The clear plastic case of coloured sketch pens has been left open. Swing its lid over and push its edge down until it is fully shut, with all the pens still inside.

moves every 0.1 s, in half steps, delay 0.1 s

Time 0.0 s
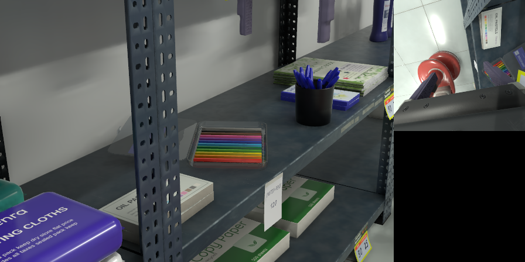C520 R527540452500600500417500556110e608514458

hold
R504514501503500503500
R505538504510502509500
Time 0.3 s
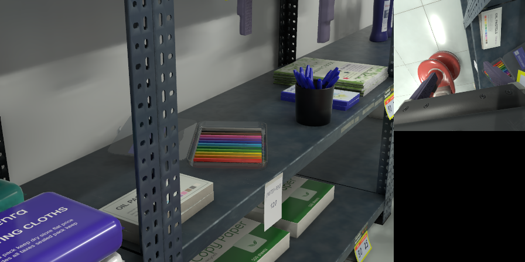C520 R527540452500600500417500556110e608514458

R505562510516504515500
R501582517521506521500
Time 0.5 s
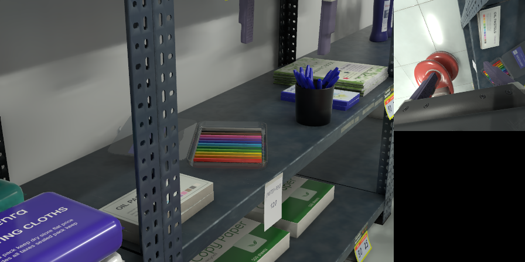C520 R528544452497600503418496557110e611514458

R492588527524508524500
R482588534526508524500
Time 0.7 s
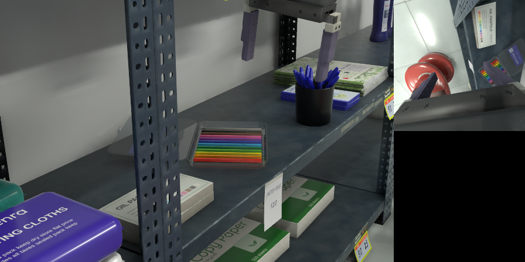C520 R528555454489599512420484558110e617513458

R470580545526510524500
R459572555526512524500
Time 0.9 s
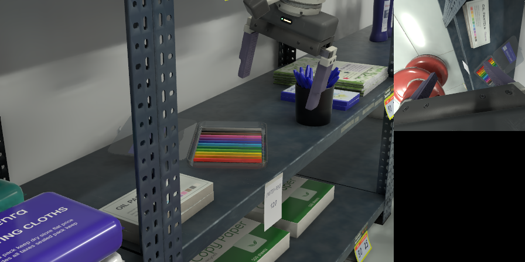C520 R525564458481596522424472558110e622513458

R448562564528512525500
R437556571526512524500
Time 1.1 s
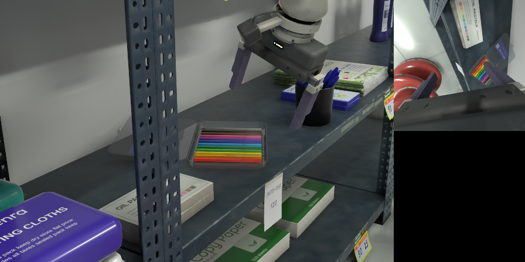C520 R521571464474591532429460558110e622513458

R430548575526514524500
R425542578524514524500
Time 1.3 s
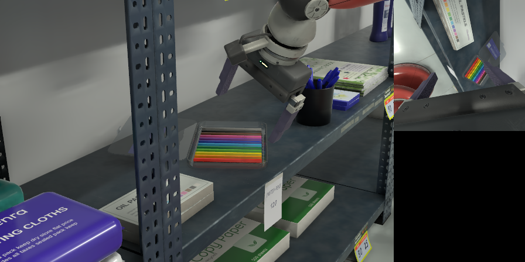C520 R514576471468585541436449557110e619513458

R423534577522514523500
R420530579523514521500
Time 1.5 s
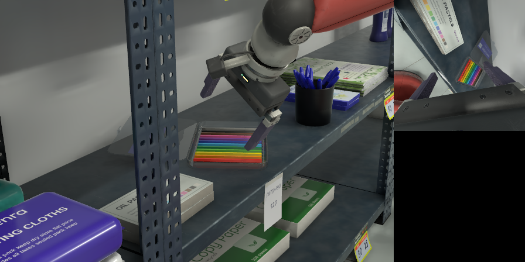C520 R507581479464579550443439555110e614514458

R418524578521516521500
R416520577521516521500
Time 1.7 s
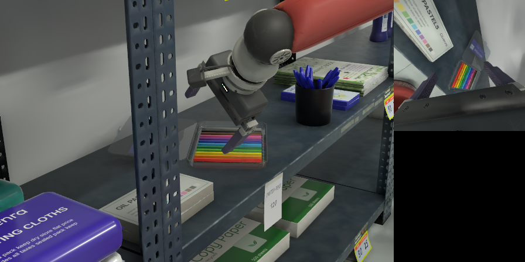C520 R498584487461572558450431553110e606515458

R415516575521516521500
R414514572520516518500
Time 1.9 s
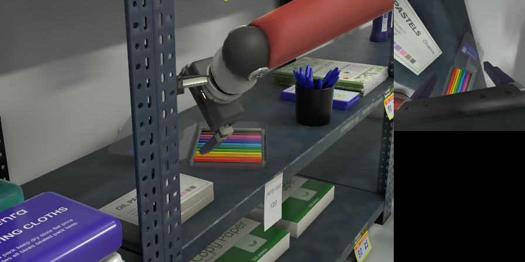C520 R490586494460565565458424550110e597517458

R412512570520516518500e403542504
R412512572520518518500
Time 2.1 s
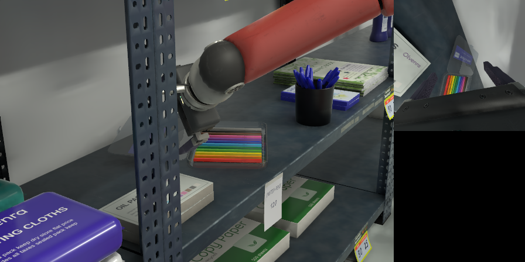C520 R481588501460558571466419548110e588520457

R414512566518518518500
R418508559516518515500
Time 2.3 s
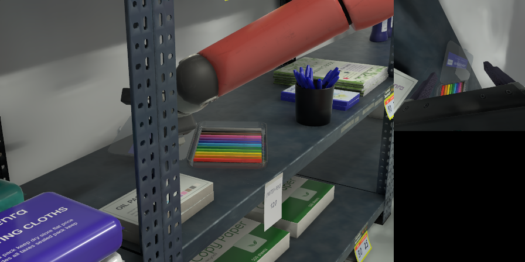C520 R474589507461553575471415545110e578525458

R429504548515516513500
R447504537512512510500
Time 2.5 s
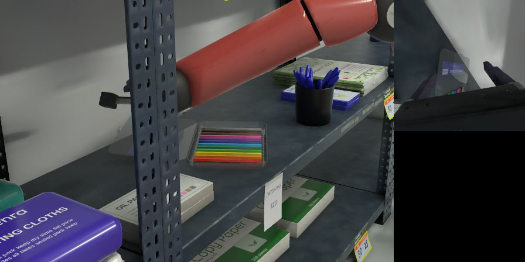C520 R464591514464546581480411541110e568531458

R468500522508508507500
hold
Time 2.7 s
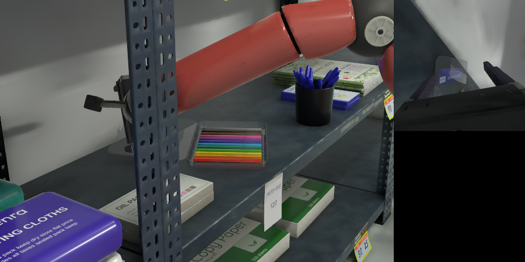C520 R459591517466542584484409538110e561536458

hold
hold
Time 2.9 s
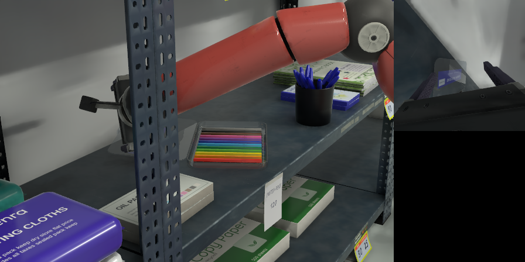C520 R458591518467540585485409538110e559538458

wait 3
R501496502
hold
hold
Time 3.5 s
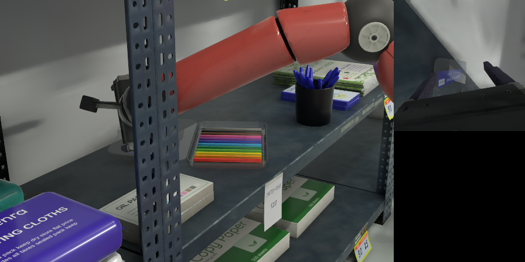C520 R458591518467540585485409537110e559538458

hold
R499518504503506503500
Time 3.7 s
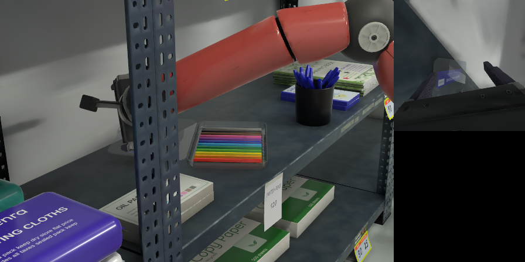C520 R458591518467540585485409537110e559538458

R494538507507510504500
R490548512510512503500
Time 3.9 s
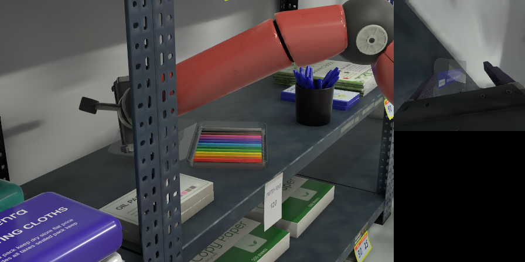C520 R458594518468539587487408537110e558539458

R492538519510510503500
R495522530
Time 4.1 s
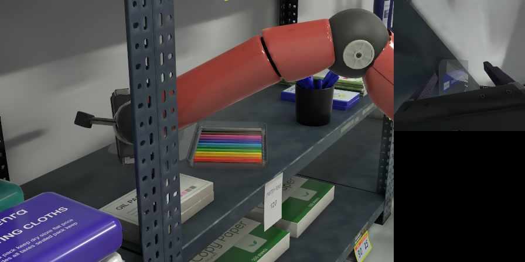C520 R456598520472536589489407534110e554543456

R497508537
R501492538501502504500
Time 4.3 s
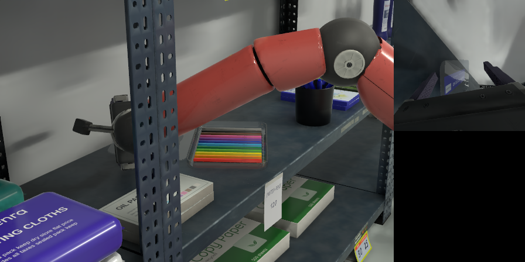C520 R456601523473534590490406532110e551546457

R505486531502504509494e499500516
R514468517502508515500
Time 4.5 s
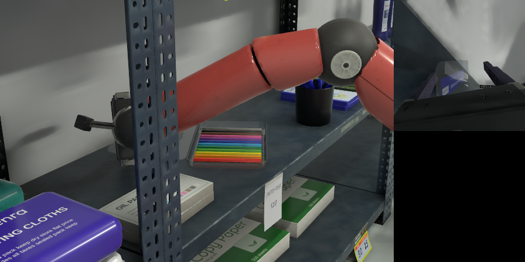C520 R456600527473533590492406532110e551547458

R522456504502510521487
R529450494504512528500
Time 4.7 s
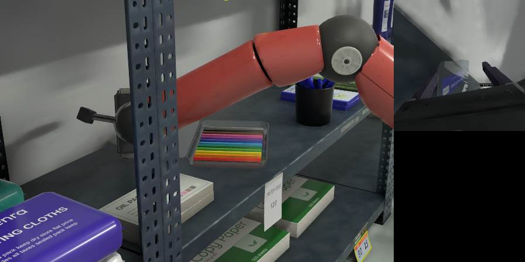C520 R457598528474532591497405532104e552546459

R537450496504514535492
R540456497502514536500
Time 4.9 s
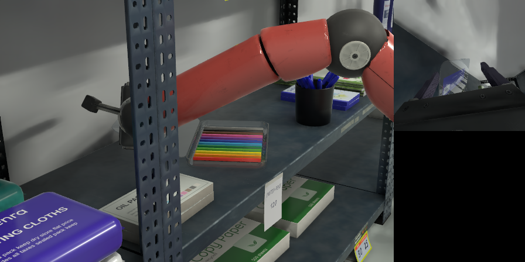C520 R460592528475527593510405530091e554544458

R540462497500514535491
R541470495496516534500
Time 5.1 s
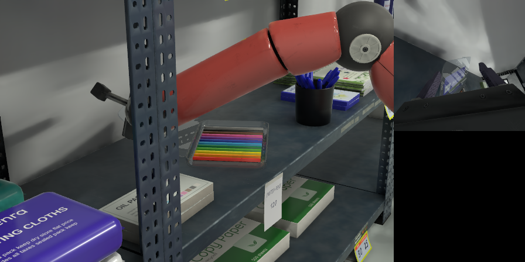C520 R464588527476523594524407529083e557541456

R541476495494516536492
R543480496494514536500
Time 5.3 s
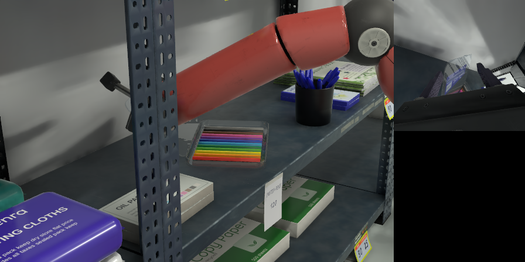C520 R467585527478522595534410529080e559538455

R541482495494512536492
R543484496494514536500
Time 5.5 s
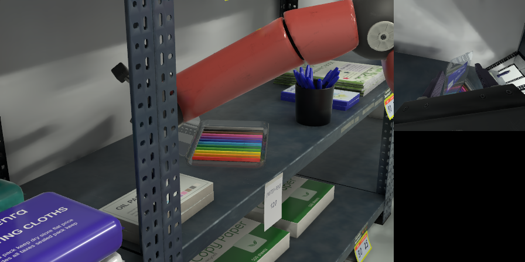C520 R472583526480521596549418529066e562536454

R543488496494514536494
R543492496492514535500
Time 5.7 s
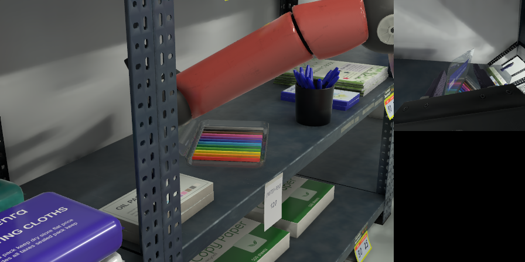C520 R477582526482521596561426528059e565534453

R544492499492512535495
R544494499490512535500
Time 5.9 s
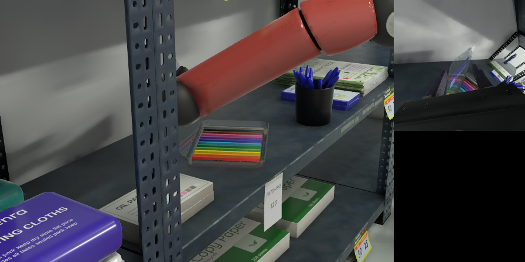C520 R481581525484522596571435527054e567532452

R544498499490512535494
R542502498490512535500
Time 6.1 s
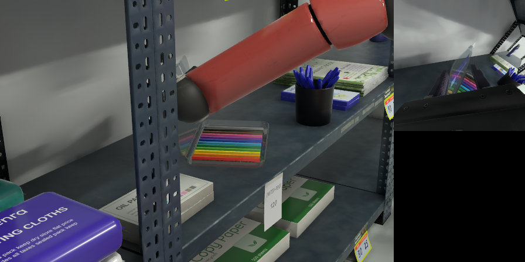C520 R485581525485523596580445526048e570530452

R540504497490514535497
R537506496488512534500
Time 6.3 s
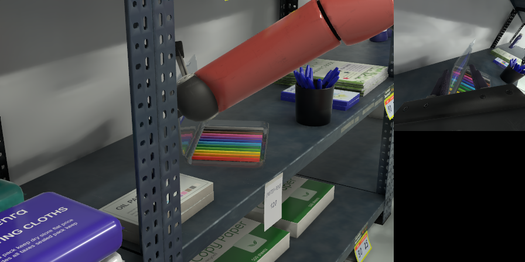C520 R489581525486524596585454524048e573528452

R531510495488510534500
R525514493483510535500e522486511
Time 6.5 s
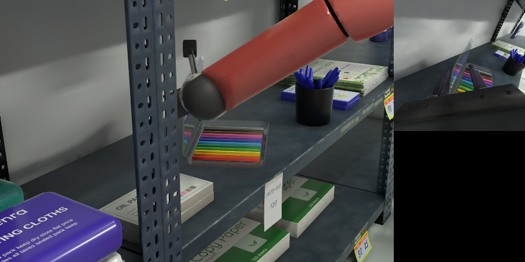C520 R493582524487527595592469522045e576526452

R522516490482510534500
R519514491482510532500
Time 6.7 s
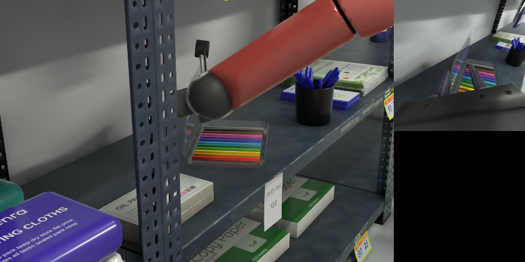C520 R495583524487530595595478520045e578525453

R518514489480508532500
R515514490480510532500
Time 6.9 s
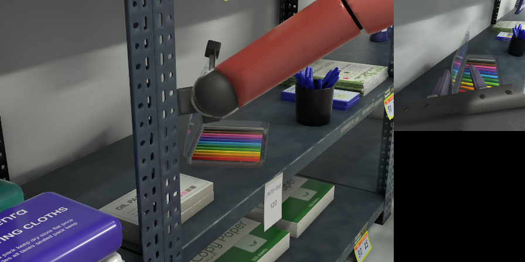C520 R497585522486535593598494517045e580523454

R517514492480510532503
R519518493481512530500
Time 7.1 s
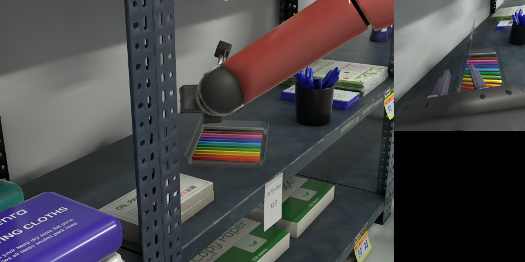C520 R499587521485540590599507514045e583522454

R526518495479512529505
R531524495477512529500
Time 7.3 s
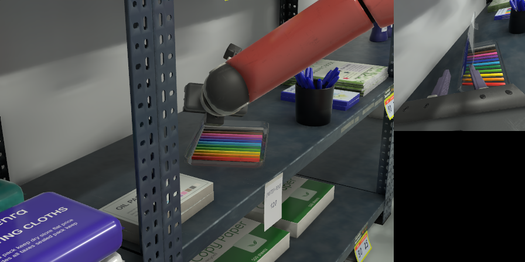C520 R501589521484545588598518509045e585521455

R537528496477512529506
R537534496477512529500
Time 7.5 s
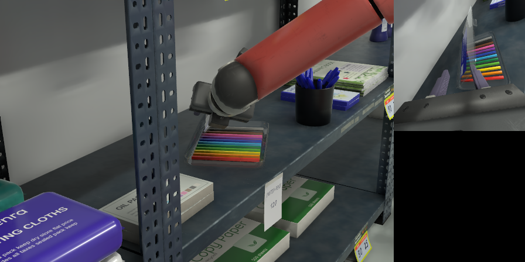C520 R504592520483550585596529503053e588520455

R535536496475514528503
R530540496474514526500
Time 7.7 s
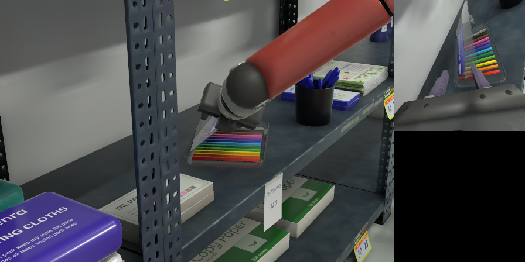C520 R507596520481555581592538496056e591519456

R526542497476514524500
R522540496479514521500
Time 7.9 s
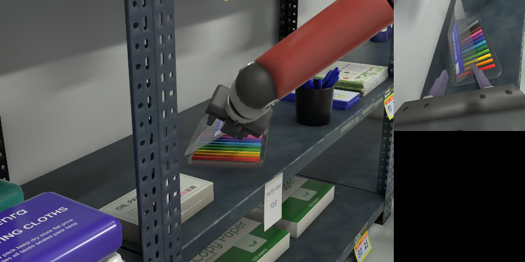C520 R510599519480559578589544489056e593518457

R515532490483512516500
R511518470489508509500
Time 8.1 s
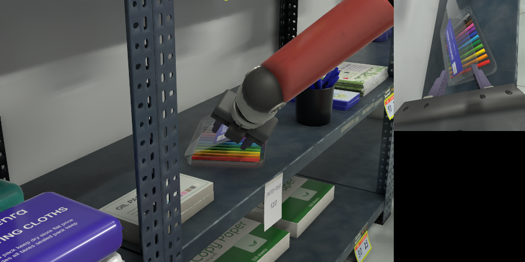C520 R512604519479564574584551480056e594517458

R508502452494504505491
R511480449496498501500
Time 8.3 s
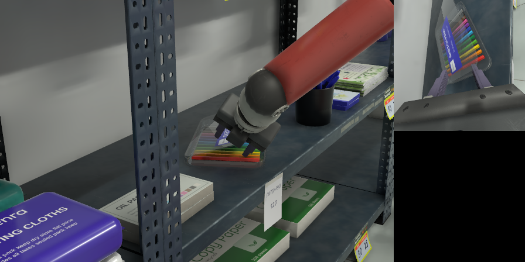C520 R513606515479566572582552476056e595517457

R518466466493494496481
R527468506488488492500
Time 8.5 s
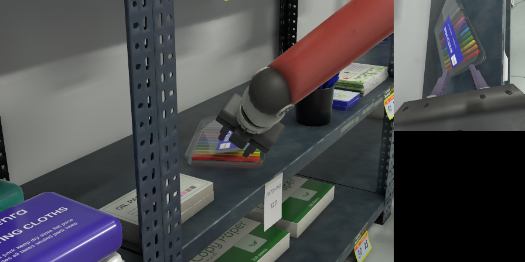C520 R514604511478567571582552476047e598516457

R533482543483482489486
R537498573479478485500
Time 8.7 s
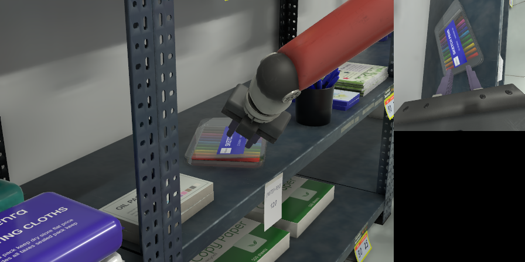C520 R517600512477571566585548478025e603515458

R537508586477478485490
R536512590478478483500
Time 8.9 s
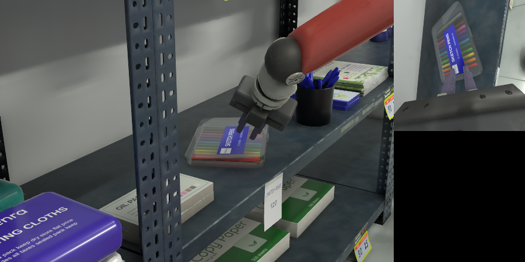C520 R520600518476576561588543480019e608514461

R535512587479476485493
R530514582483480489500
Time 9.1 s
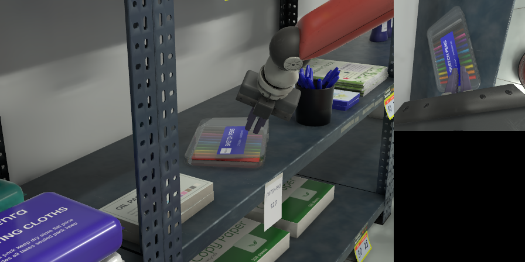C520 R525602529477583550592535485000e608514463

R526516573486484490500
R515520555492490493500
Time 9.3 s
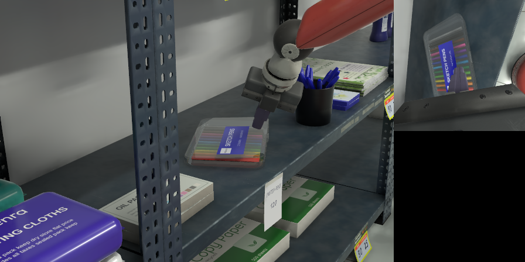C520 R528604538477587544594531489000e606515465

R508522542
R503514524
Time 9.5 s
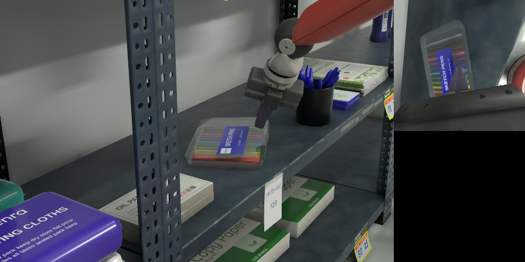C520 R529606543477588541595529491000e603516468

hold
hold
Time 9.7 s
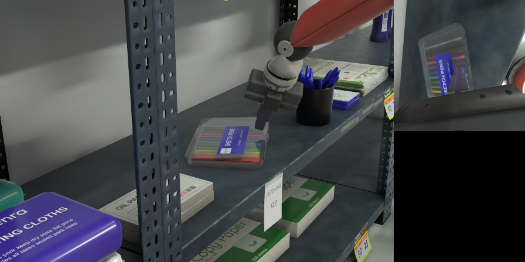C520 R529607545477588541595529491000e600516469

R501500498
hold
R501504498
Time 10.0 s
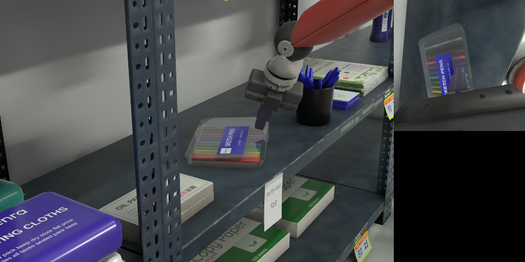C520 R529607545477588541595529491000e600516469

R501506498
R501510498
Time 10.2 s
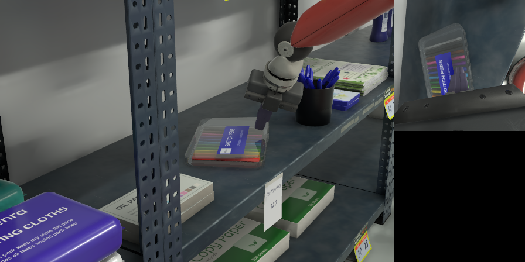C520 R529608545477588541595529491000e600516469

R501510498
R501510498
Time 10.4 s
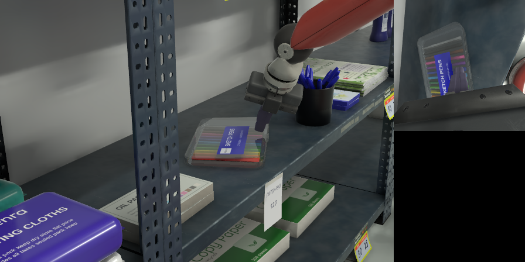C520 R529609545477588541595529491000e600516469

R500508500
R500508500
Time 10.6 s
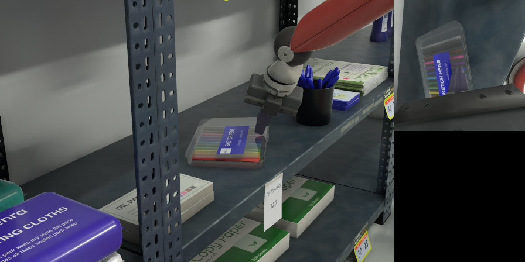C520 R529610545477588541595529491000e599517469

R500510500
R501512498
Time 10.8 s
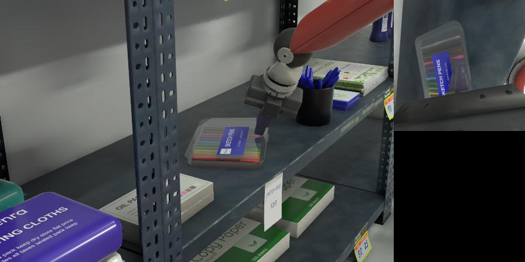C520 R529611545477588541595529491000e599517469

R501510498
R501510498
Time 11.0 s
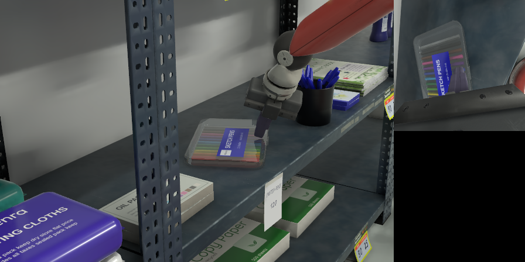C520 R529612545477588541595529491000e598517470

R501512498
R501512498
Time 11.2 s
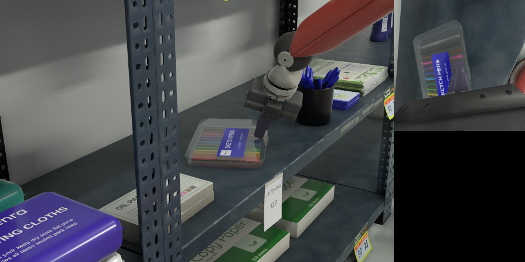C520 R529612545477588541595529491000e598517470

R500500500500500500500
hold
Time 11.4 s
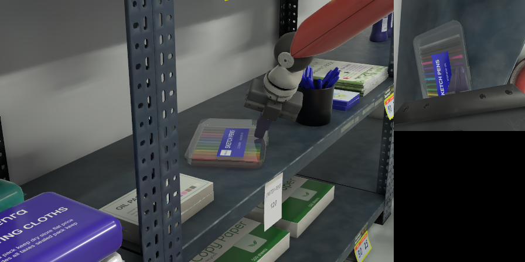C520 R529612545477588541595529491000e598517470

hold
hold
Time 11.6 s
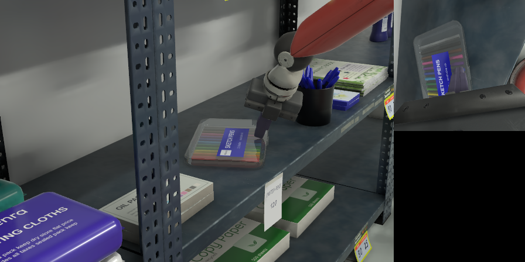C520 R529612545477588541595529491000e598517469

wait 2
R503486497499500498510
R506470493499500498528
